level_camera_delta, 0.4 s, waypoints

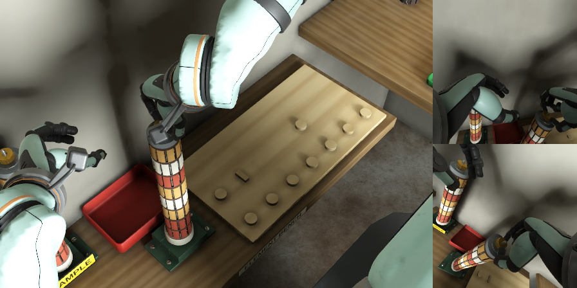R -82 624 519, -1 100 -1, -61 0 80, 8, tips 14 24 90, 15 52 92, 5 38 52. L -176 568 445, 51 57 64, 78 1 -63, 40, tips 13 -13 104, 18 -65 105, 4 -66 105. Base. Camera 949, -1 79 62, 100 2 0

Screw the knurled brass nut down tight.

R500501502501503499492t502511495i502488493m500500501 L500500502500500500501t500501499i500500500m500500500 B500500500
